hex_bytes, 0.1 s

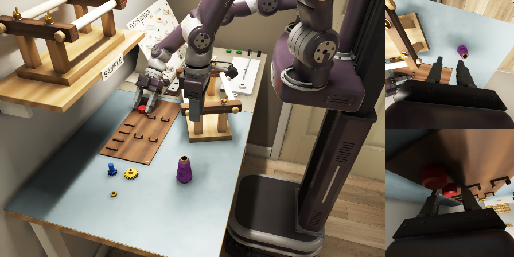R -190 681 973, -33 75 -57, 87 0 -50, 52. L 17 500 695, 0 100 0, -26 0 -97, 36. Base. Camera 700, 1 63 78, 100 -1 0

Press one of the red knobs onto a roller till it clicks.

8088057FB7F6806809DE58008008008008008009ED800800800
